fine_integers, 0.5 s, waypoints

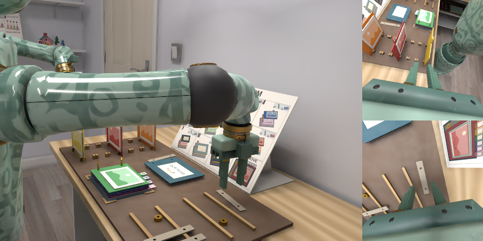R 609 -226 66, 1 0 -100, 99 -10 1, 40. L 373 372 167, 1 -70 -71, -100 -1 -1, 22. Camera 111 -741 401, 53 81 -25, 84 -54 5
60903,-22559,6638,23291,20999,48,4039,37303,37181,16743,17693,-17652,7347,2228

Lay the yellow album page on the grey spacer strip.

61241,-22323,3149,23413,20999,-9,2439,35164,34068,13905,17633,-17590,7400,2228
